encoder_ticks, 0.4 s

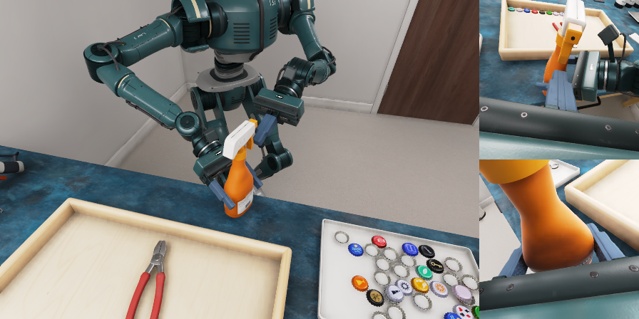R joints 75 69 -96 98 -155 17 63, 607 -337 181, 86 22 -46, 25 -97 0, 80. L joints 63 -14 -54 62 -129 47 -7, 558 -269 280, 38 -81 -45, -90 -43 1, 0. Torso joints 314. Camera 973 -559 643, -66 38 -64, 50 87 0
2901,2833,961,3163,283,2243,2765,80,2765,1889,1433,2755,585,2578,1968,0,314

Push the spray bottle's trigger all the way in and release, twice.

2882,2830,973,3168,252,2257,2775,70,2811,1845,1402,2661,611,2532,1973,0,313
